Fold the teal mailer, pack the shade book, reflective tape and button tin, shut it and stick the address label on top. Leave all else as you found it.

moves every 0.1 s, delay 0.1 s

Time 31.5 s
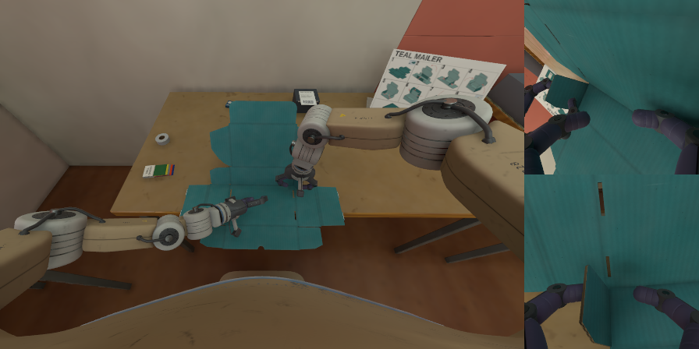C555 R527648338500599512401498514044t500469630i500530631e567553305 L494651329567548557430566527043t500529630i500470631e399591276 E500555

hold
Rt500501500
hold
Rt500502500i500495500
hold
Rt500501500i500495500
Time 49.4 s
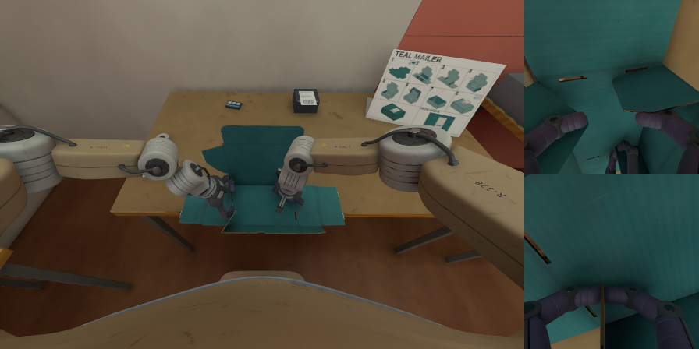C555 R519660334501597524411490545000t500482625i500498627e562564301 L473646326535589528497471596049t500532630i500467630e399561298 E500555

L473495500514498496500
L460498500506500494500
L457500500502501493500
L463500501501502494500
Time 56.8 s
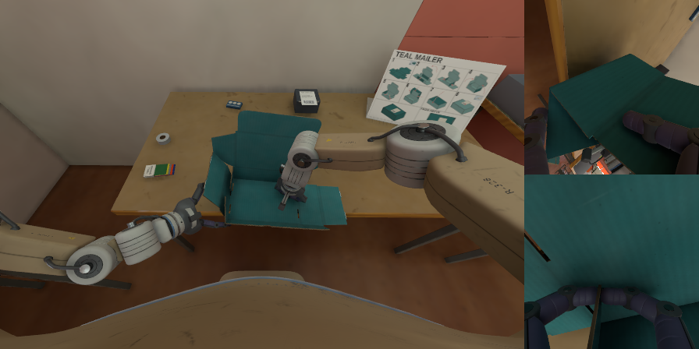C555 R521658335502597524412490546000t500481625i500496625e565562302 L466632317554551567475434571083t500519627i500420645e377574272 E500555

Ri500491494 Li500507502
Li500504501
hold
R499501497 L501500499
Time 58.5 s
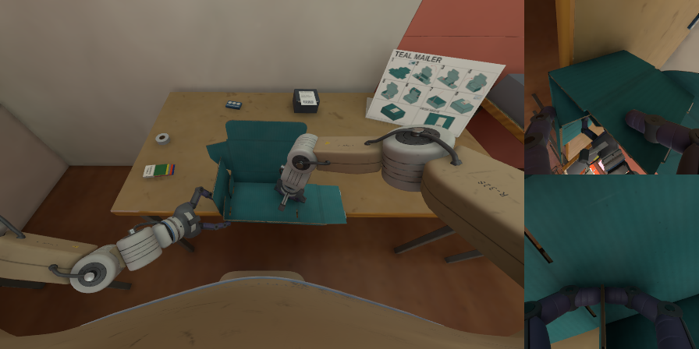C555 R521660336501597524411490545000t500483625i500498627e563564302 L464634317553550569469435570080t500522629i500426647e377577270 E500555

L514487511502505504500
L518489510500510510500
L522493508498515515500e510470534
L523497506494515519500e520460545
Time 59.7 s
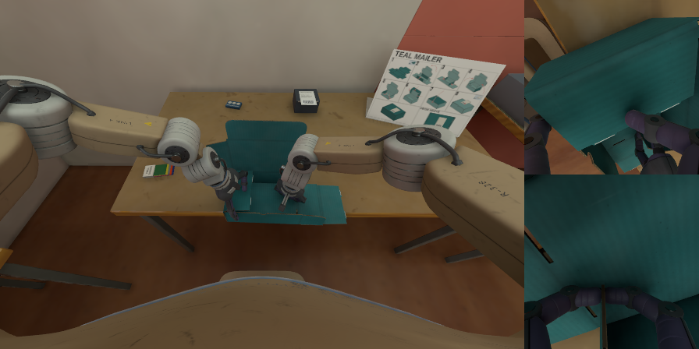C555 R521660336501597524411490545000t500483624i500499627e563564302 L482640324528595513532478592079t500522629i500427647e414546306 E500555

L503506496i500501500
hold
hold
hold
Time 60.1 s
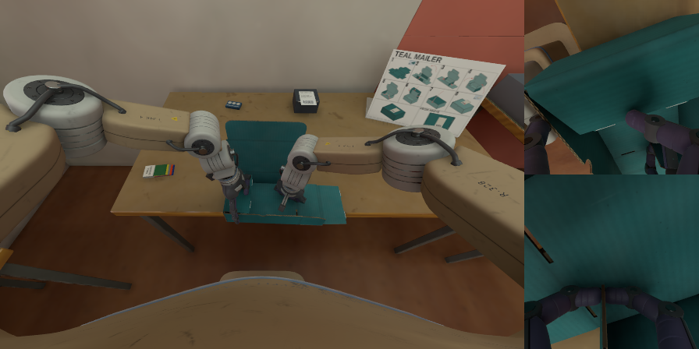C555 R521661335501597524411490545000t500483624i500499627e563564302 L483644323520598503532491594079t500522629i500427647e425547307 E500555

L497510497494495507500
L494519494488490514500
L492521492487488515500
L491518490492489512500
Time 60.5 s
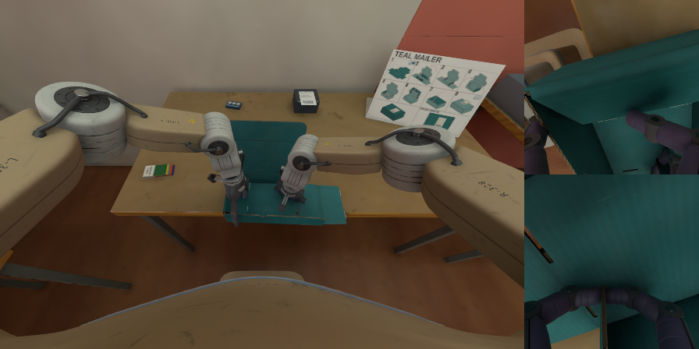C555 R521661335501597524411490545000t500483624i500499627e563564302 L481649321508599493524505597079t500522629i500427647e432549306 E500555

L489515488500495508500
L489512486506503504500
L491507486506515502500
L493503487504525502500
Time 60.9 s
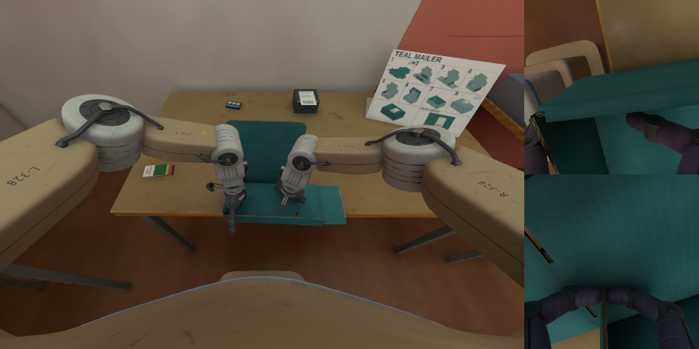C555 R521661335501597524411490545000t500483624i500499627e563564302 L476655316499600494521506598079t500523629i500427647e437553305 E500555

L494500492503530502500
L495499496503526502500
hold
hold
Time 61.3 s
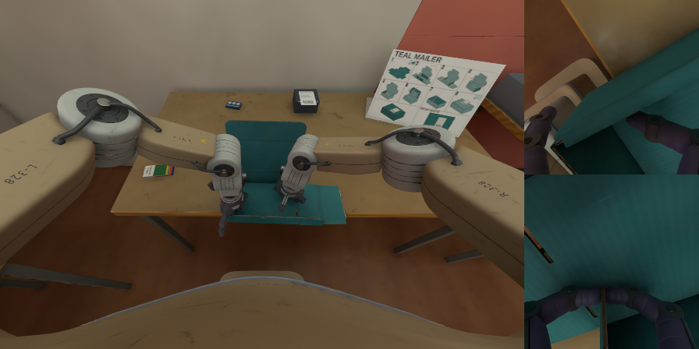C555 R521661335501597524411490545000t500483624i500499627e563564302 L474655314495600500555503584079t500523630i500428647e437551305 E500555

hold
R500499499500500500500 L500499499500500500500
hold
R500500500
R501501499
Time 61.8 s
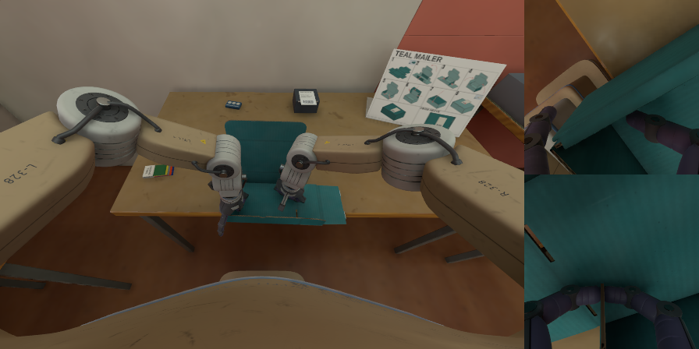C555 R521660335501597523411491545000t500483627i500498628e562564301 L474655314495600500555503583079t500523630i500428647e437551305 E500555

L500499499
R502503499 L500499499500501500500
R504509499501500501500 L499499498501503500500
R506513500 L497500498502508501500
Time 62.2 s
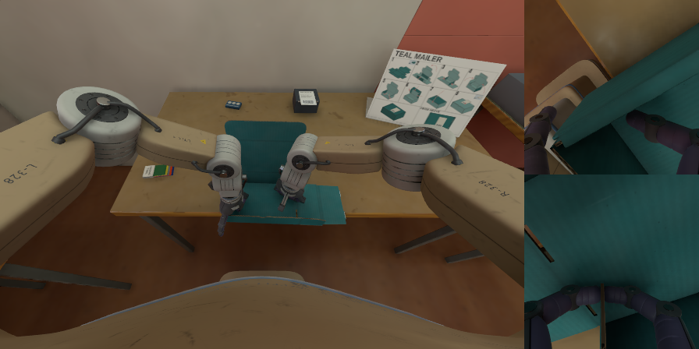C555 R521660335501597524411490545000t500483627i500498628e563564301 L474655314495600500556503583079t500523630i500428647e437551305 E500555

R506513500 L496500501504518503500
R506513500 L496501504506526504500e504499500
L496501509510529505500e504502499
L496501513512528506500e505502499
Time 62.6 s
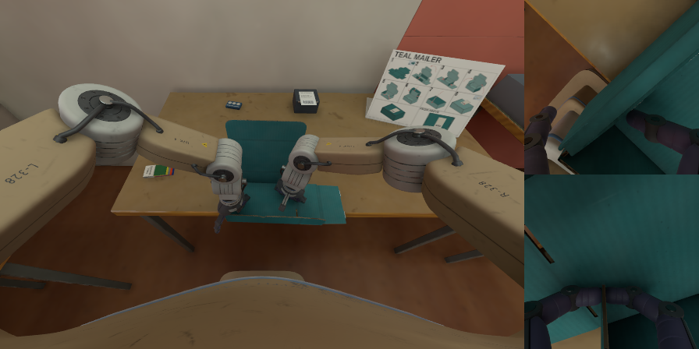C555 R521661336501597524411489545000t500483624i500499627e564565302 L473655315493600507573501569079t500523630i500428647e438550306 E500555

L497500517512527507500e507505498
L497501519512526508500e503510498
L498501521511523509500e501513497
L498502522510520509500e502513497
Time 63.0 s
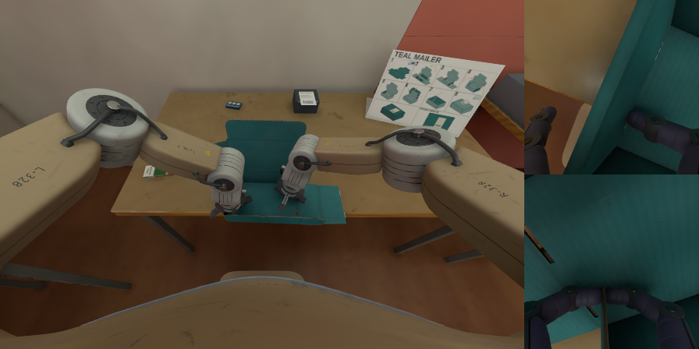C555 R521661336501597524411489545000t500483624i500499626e563565302 L471656322490596526594500535079t500523630i500428647e439552305 E500555

L500502523507518509500e505509497
L501503522505516509500e506508497
L502503521504514508500e508510496
L502504518503512507500e505508497
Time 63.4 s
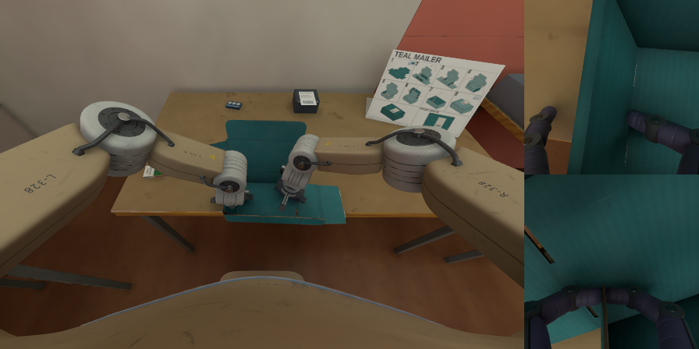C555 R521661336501597524411490545000t500483624i500499626e563565302 L471657332487591539599510510079t500523630i500428647e441556304 E500555

L502502510502507504500e503505498
hold
hold
L500499500
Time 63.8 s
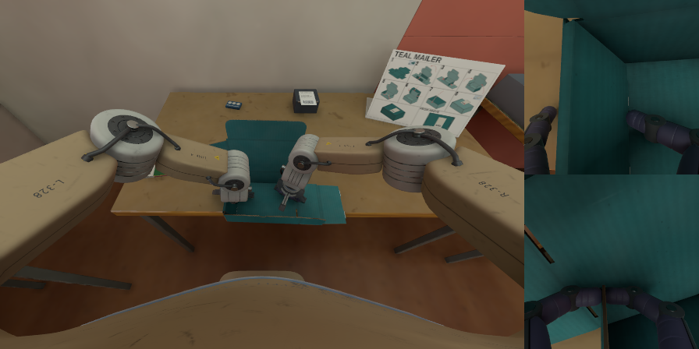C555 R521661336501597524411490545000t500483624i500499626e563565302 L471658337485589543599517499079t500523629i500428647e443558303 E500555

L499499500
L496499500
L493498499
L492496500
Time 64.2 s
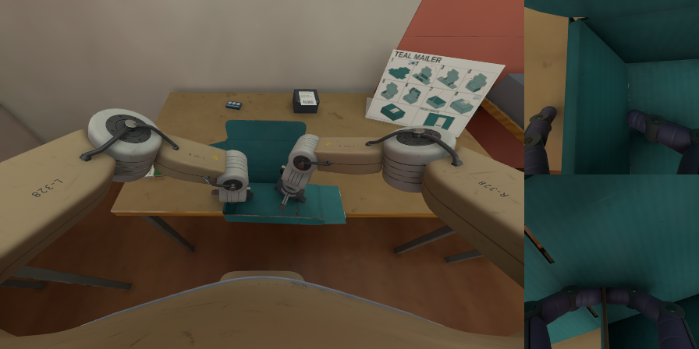C555 R521661336501597524411489545000t500483624i500499626e563565302 L470658337485589543599517499079t500523630i500428647e442558303 E500555

L492495500
L492495500
L493495500
L492495500
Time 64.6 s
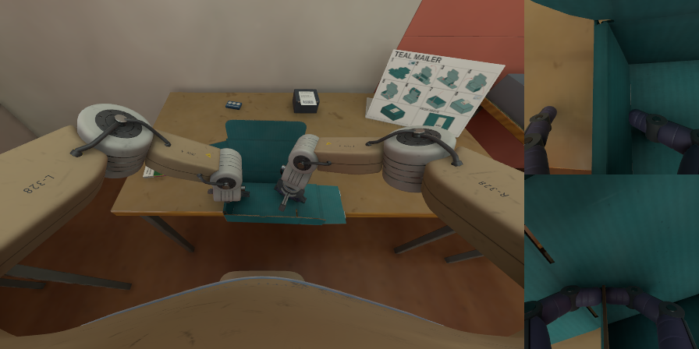C555 R521661336501597524411489545000t500483624i500499626e563565302 L467656337486589543599516499082t500525631i500428647e439557304 E500555

L491495500
L491495500
L491495501
L492496501
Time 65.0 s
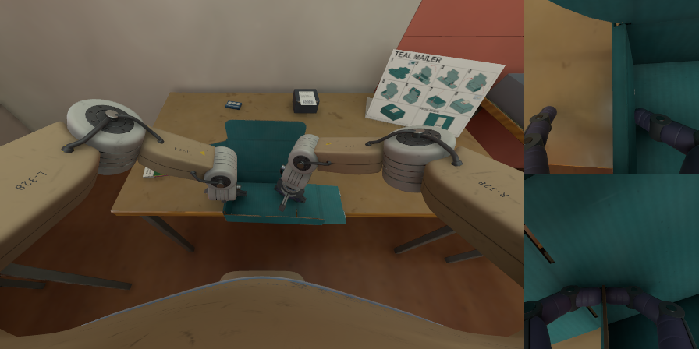C555 R521661336501597524411489545000t500484624i500499626e563565302 L464655336486589543599516499086t500530633i500428647e436555305 E500555

L492496501
L492496501
L492497501
hold
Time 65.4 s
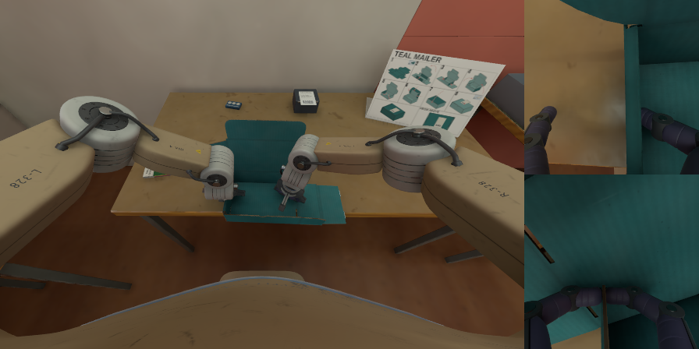C555 R521661336500597524411489545000t500484624i500499626e563565302 L462654337486589543599516499089t500533634i500428647e434554305 E500555

L495498501502500501500
L498498502508500501500
L502498503514501500500e502514496
L504498503518501499500
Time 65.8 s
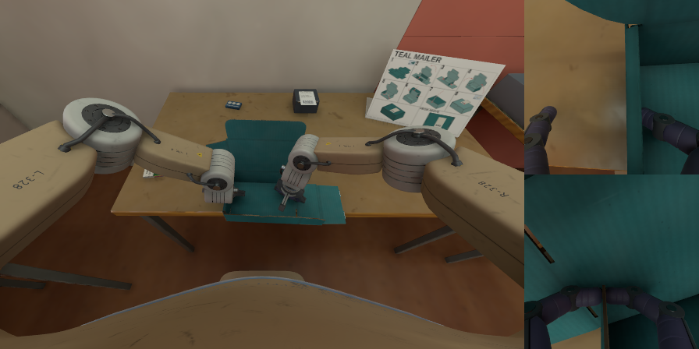C555 R521661336501597524411489545000t500484624i500499626e563565302 L463654337485586549599517500089t500533633i500428647e435555305 E500555

L505499502518501499500
L506500502515501499500e506519493
L506501502511501500500e502519493
L504503501506501500500e498514495
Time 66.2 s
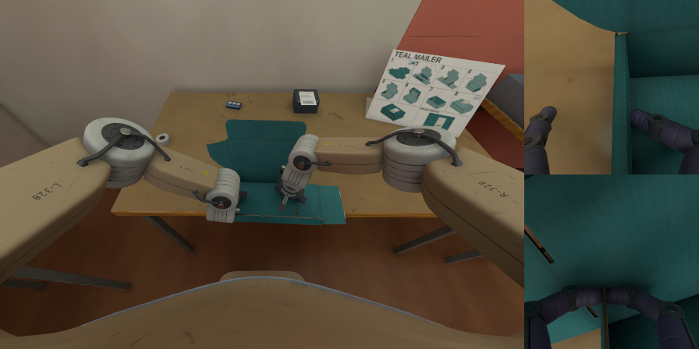C555 R521661336501597524411489545000t500484624i500499626e563565302 L465654338487575565599515502082t500526631i500428647e437562303 E500555

L503505500e498509497
L502507499
L501507499
L501507499
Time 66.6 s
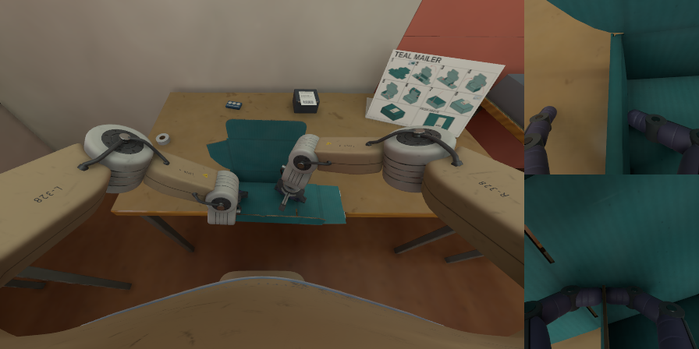C555 R521661336501597524411489545000t500484624i500499626e564565302 L466654339489573568599515501079t500523630i500428647e436565302 E500555

L501505500
L502501500
L504497500
L505493500
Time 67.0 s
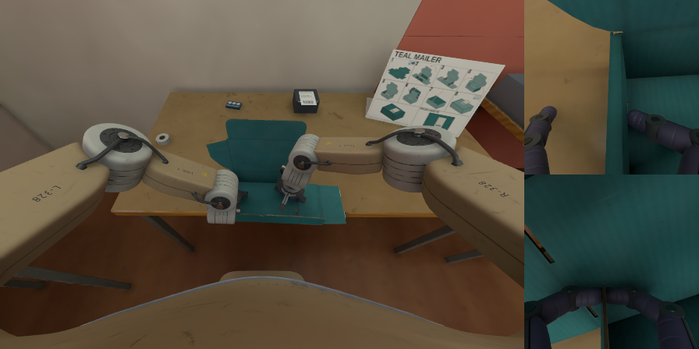C555 R521661336501597524411489545000t500483624i500499626e564565302 L466654339489573567599515501079t500523630i500428647e435564303 E500555

L505491500
hold
hold
hold
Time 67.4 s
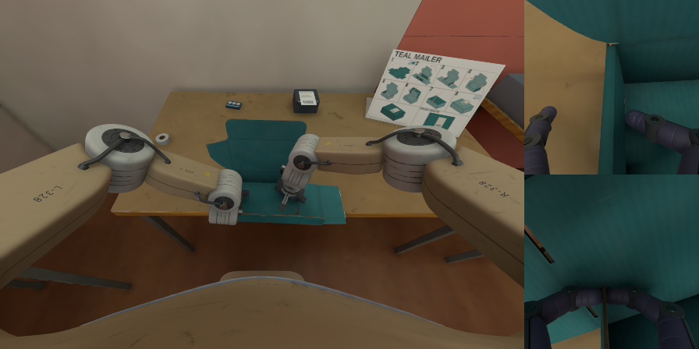C555 R521661336501597524411489545000t500484624i500499626e564565302 L467652339488572569599515501079t500522630i500428647e437564302 E500555

R505511497 L502485498492500494500
R504511496 L503471496483500486500
R503511495 L502466496480496480500
L500470495479492477500
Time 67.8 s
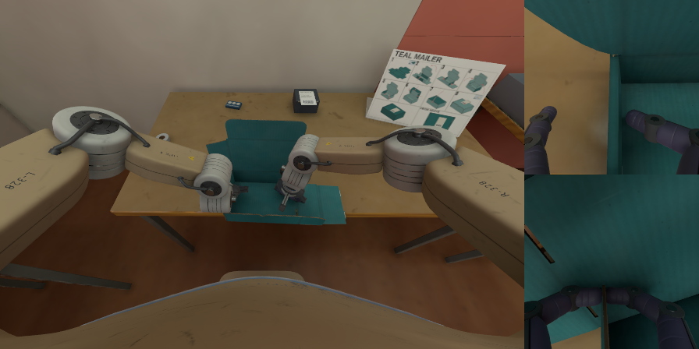C555 R521661336501597524411489545000t500484624i500499627e563565302 L467647338494579561600507501078t500522630i500428647e429558305 E500555

L499473494480489476500
L497474495480487475500
L492477498481485476500
L486480502482482478500
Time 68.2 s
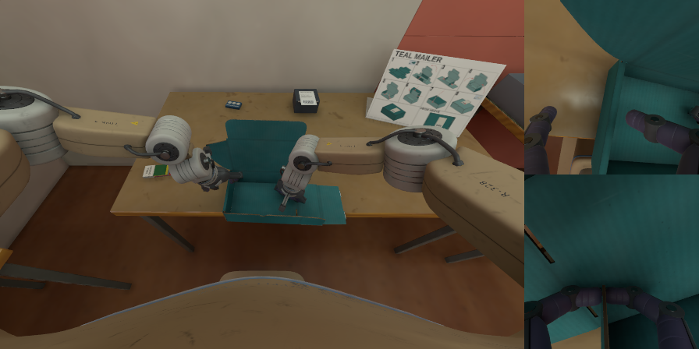C555 R521661335501597524411489545000t500484624i500499627e564565301 L467635335518592535594473521078t500522630i500428647e408548304 E500555

L481484504484478481500
L476486506484475482500
L473488507485475483500
L473489507485475484500
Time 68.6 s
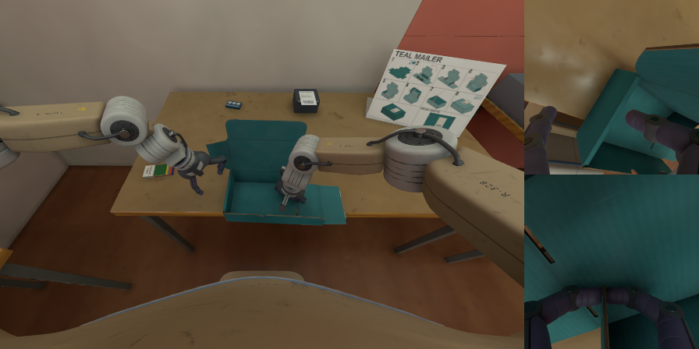C555 R521661335501597524411489545000t500484624i500499627e564565301 L459629337534591523572459556078t500522630i500428647e392547297 E500555

L475490508485475485500
L478490512486474486500
L485493521486473489500
L495496529487472492500
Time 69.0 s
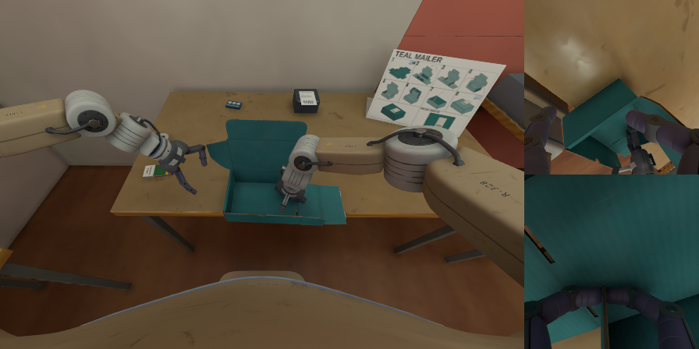C555 R522661335501597524411489545000t500484624i500499627e564565301 L450626340544588519542461582078t500522630i500428647e382548290 E500555

L506497534488473494500
L514498531490476496500
L522499517494485499500
L527499502
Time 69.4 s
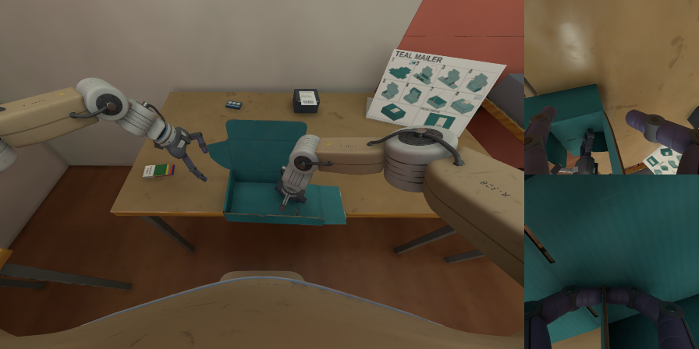C555 R522661335501597524411489545000t500484624i500499627e565565301 L450625353546587520504475597078t500522630i500428647e389550295 E500555

L524499492
L518499486501500500500
L509499480502500500500
L503500476503500500500
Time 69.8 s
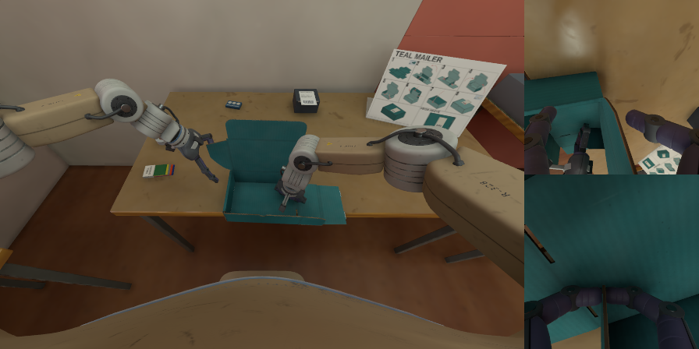C555 R521661335501597524411489545000t500484624i500499627e564565301 L459625352545587521499477597078t500522630i500428647e393551297 E500555

L502502474505501499500
L504503473506502499500
L509503473508502499500e486506488
L515501475510502499500
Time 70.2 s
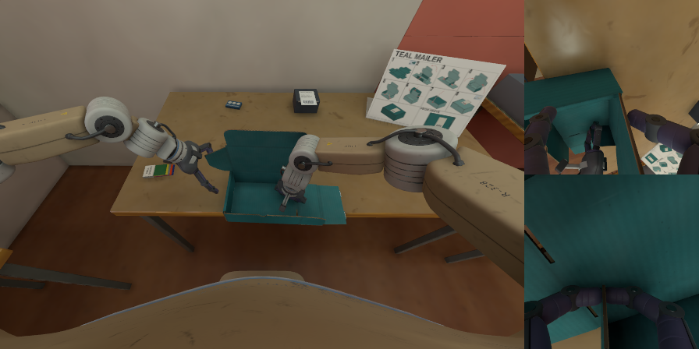C555 R522661335501597524411490545000t500484624i500499627e564565301 L460626341545585528500469595080t500524630i500428647e386554292 E500555

L522497482511502499500
L527493491512503500500
L529492499516503504500
L529493505519503508500
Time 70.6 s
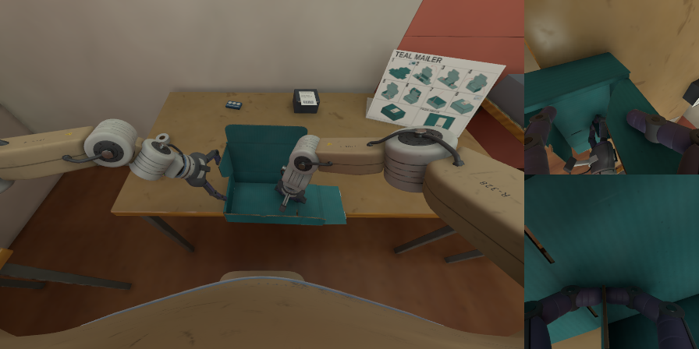C555 R522661335501597524411489545000t500484624i500499627e565565301 L467626336547580538502456590080t500524630i500428647e385557290 E500555

L528494510520503510500
R503511496 L527496514521503511500
L523498518519502511500
L519501520516502510500
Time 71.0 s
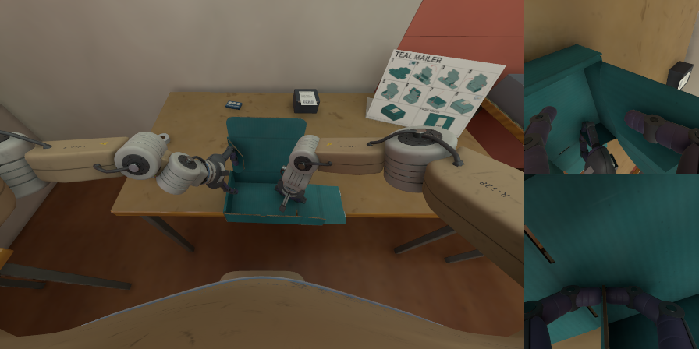C555 R522661335501597524411489545000t500484624i500499627e564565301 L479624341538571559514432572077t500521629i500428647e395561295 E500555

L515502521513501508500
L512502521511501507500
L510502521508501505500
L507502520
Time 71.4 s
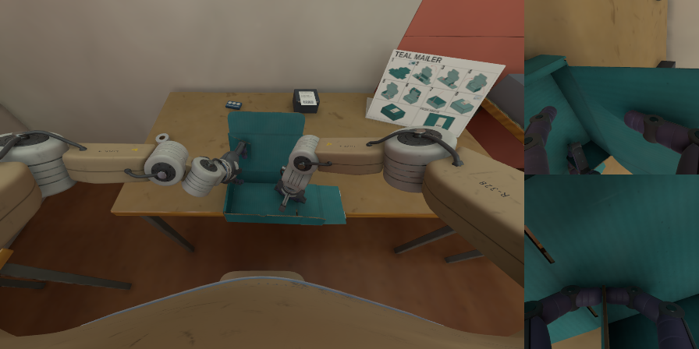C555 R521661336501597524411489545000t500484624i500499627e564565301 L483625349532565569522424561077t500521628i500428647e404563298 E500555

L504501512502500500500
L502500505501500500500
hold
hold
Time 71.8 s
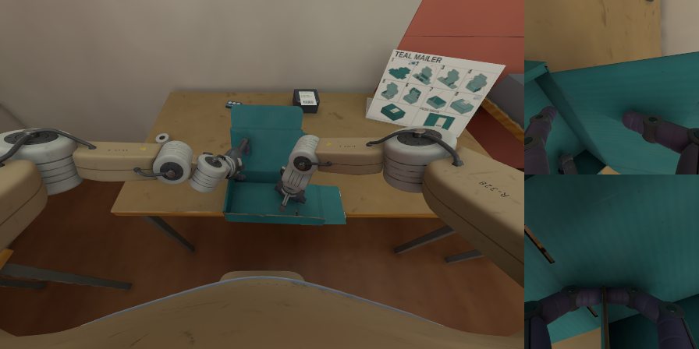C555 R521661336501597525411489545000t500484624i500499627e564565302 L485625354531562572524422557075t500519627i500428647e406563300 E500555

hold
L501499499499500500500
L495497489494499497500
L488495479489499494500
L483494472486499492500
L482493471485499491500e473492491
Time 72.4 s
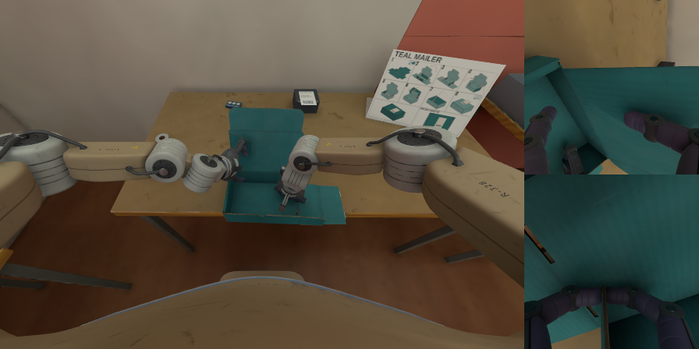C555 R521661335501597525411489545000t500484624i500499627e564565301 L482625350533566568520425563077t500521629i500428647e402563298 E500555

L477492474482498490500e469485490
L471490480480498489500e466482486
L469489486480498490500e467483484
L470489491481498491500
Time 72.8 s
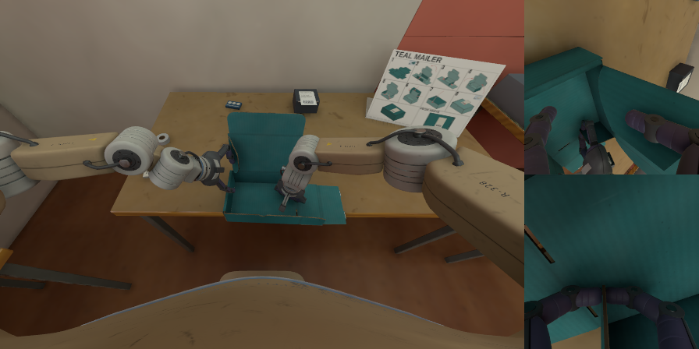C555 R521661335501597524411489545000t500484624i500499627e564565301 L475622340540573555510437577078t500522629i500428647e390559293 E500555

L481493496488499495500
L493496498
hold
hold
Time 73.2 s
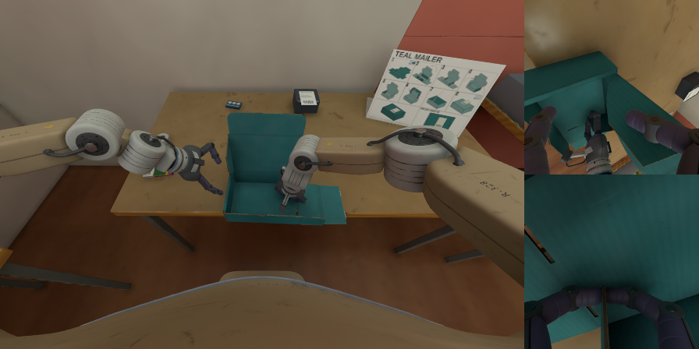C555 R522660335501597524411489545000t500484624i500499627e565565301 L465619337547578540502453588078t500522629i500428647e382554289 E500555

hold
hold
L499502488501506504500t500506503i500510499
L498504475502512509500t500508501
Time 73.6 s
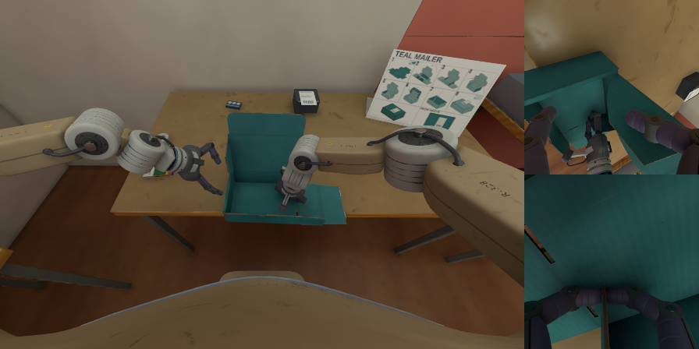C555 R521660335501597524411489545000t500484624i500499627e564565301 L465619337547579540503453588078t500522630i500428647e382554289 E500555

L497506467503516512500t500507500i500510499
L497506465503518513500i500510500
L500506469503519514500i500512500
L505506476504519514500i500512500
